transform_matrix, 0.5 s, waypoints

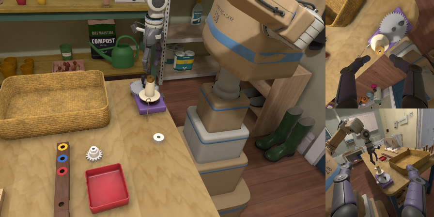R 324 -291 345, 38 92 -7, 86 -38 -33, 126, tips 0 -74 146, 0 74 147. L 384 60 194, 0 1 -100, -65 -76 0, 45, tips 0 31 146, 0 -30 147. Base. Camera 570 816 637, -24 -74 -63, -97 24 8
right matrix: 0.333 0.861 0.384 0.324 -0.069 -0.384 0.921 -0.291 0.940 -0.333 -0.069 0.345; gripper: 0.126; thumb: 0.000 -0.074 0.146; index: 0.000 0.074 0.147
left matrix: 0.763 -0.647 -0.001 0.384 -0.647 -0.763 0.007 0.060 -0.005 -0.004 -1.000 0.194; gripper: 0.045; thumb: 0.000 0.031 0.146; index: 0.000 -0.030 0.147
base: 0.000 0.000 0.000

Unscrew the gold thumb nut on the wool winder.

right matrix: 0.332 0.861 0.384 0.324 -0.068 -0.385 0.921 -0.291 0.941 -0.332 -0.069 0.345
left matrix: 0.733 -0.680 0.000 0.384 -0.680 -0.733 0.008 0.061 -0.005 -0.006 -1.000 0.149; index: 0.000 -0.031 0.147
base: 0.000 0.000 -0.001
